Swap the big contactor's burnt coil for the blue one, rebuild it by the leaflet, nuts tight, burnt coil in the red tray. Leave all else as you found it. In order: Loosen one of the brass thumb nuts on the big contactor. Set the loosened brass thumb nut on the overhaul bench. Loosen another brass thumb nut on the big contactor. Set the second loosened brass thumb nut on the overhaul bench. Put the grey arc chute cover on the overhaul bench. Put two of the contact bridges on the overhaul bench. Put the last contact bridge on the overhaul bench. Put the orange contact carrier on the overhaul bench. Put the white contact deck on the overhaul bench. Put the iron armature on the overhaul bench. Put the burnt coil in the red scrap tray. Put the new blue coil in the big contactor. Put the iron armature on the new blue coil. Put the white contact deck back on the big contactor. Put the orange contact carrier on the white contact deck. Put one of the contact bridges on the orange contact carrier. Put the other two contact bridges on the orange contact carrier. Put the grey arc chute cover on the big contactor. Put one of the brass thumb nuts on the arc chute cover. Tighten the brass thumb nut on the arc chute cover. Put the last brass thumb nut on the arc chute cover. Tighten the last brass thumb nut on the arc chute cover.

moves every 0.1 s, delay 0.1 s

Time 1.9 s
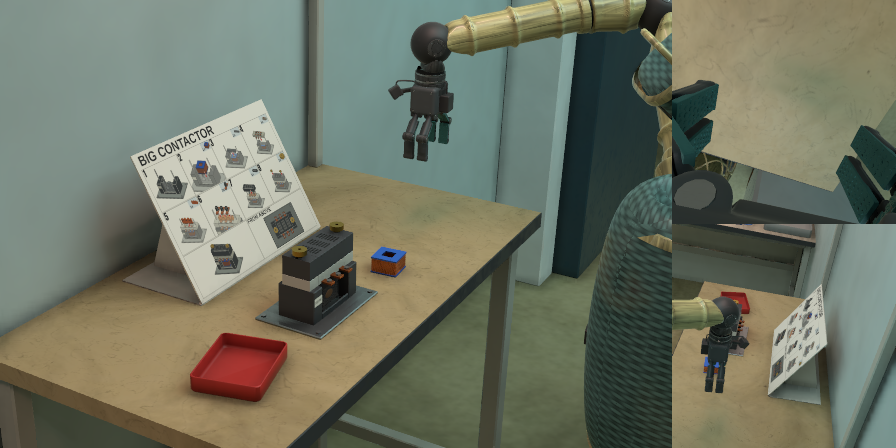C523 R552687786500600500543500590112e671612798

hold
R499497497500501500500
R497493494500503500500
R492489485500509500500
R486486474500516500500
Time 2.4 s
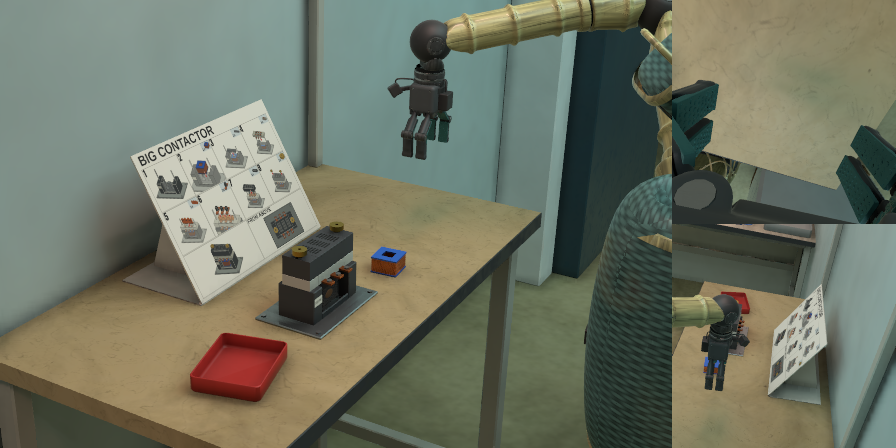C523 R551685785500600500546500589112e670611797

R480485464500522500500e477474475
R476485458500527500460e473471469
R474486455500529500460e470469464
R474487454500529500460e470470461
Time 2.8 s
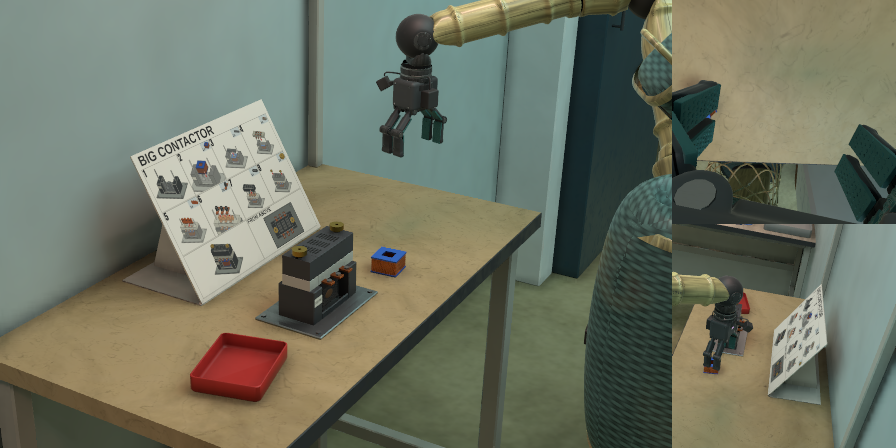C523 R541678767500600500578500563091e658597782

R474488453500529500460e470472459
R474489453500530500476e471474456
R473490453500530501500e471476454
R474491453499530501500e472478453
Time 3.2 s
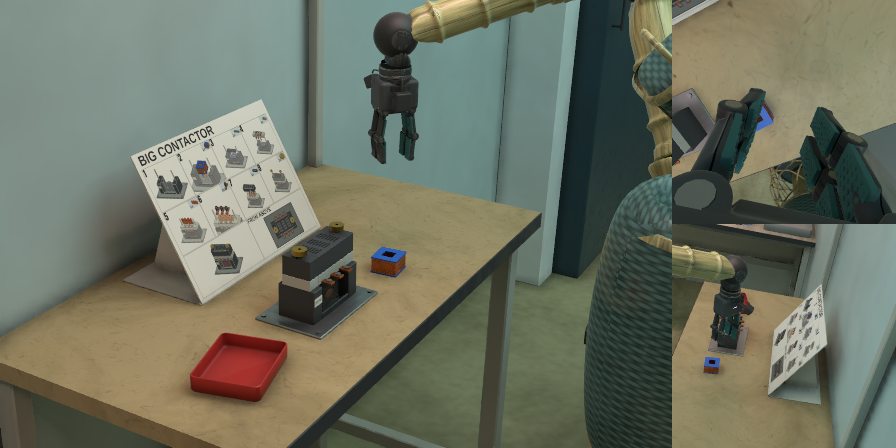C523 R531674749501600501596499529046e648588768

R474491453499530501500e473480451
R474492453500530500500e473484450
R474493453500530500500e473487449
R473494453499530501500e474489447
